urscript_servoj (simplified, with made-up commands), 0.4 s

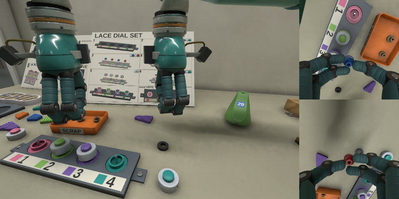R joints 84 53 -65 109 86 -93 -103, 435 -125 926, 0 -1 -100, -100 7 0, 6, tips 0 -15 130, 12 14 131, -12 2 129. L joints 90 42 -69 99 -94 91 71, 454 58 928, 0 -1 -100, 100 -8 0, 7, tips 0 14 130, 12 -15 131, -12 -5 131. Torso joints 468. Base. Head -15 22. Camera 198 -24 1055, 90 -24 -37, -26 -97 0
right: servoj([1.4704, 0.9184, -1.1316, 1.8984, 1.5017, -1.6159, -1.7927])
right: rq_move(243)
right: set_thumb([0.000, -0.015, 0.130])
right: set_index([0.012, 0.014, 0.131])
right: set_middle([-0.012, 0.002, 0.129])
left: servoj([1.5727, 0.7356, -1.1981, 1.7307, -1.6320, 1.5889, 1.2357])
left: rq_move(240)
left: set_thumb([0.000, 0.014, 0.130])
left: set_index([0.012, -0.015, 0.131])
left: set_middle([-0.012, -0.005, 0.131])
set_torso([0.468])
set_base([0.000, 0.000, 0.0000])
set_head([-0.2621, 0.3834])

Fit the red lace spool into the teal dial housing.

right: servoj([1.4747, 0.9137, -1.1350, 1.8956, 1.5022, -1.6227, -1.7898])
right: rq_move(255)
right: set_thumb([0.000, -0.011, 0.127])
right: set_index([0.012, 0.009, 0.128])
right: set_middle([-0.012, 0.002, 0.128])
left: servoj([1.5721, 0.7366, -1.1976, 1.7315, -1.6319, 1.5882, 1.2353])
left: rq_move(255)
left: set_thumb([0.000, 0.009, 0.127])
left: set_index([0.012, -0.008, 0.127])
left: set_middle([-0.012, -0.006, 0.131])
set_base([-0.003, 0.057, -0.0865])
set_head([-0.2635, 0.3834])
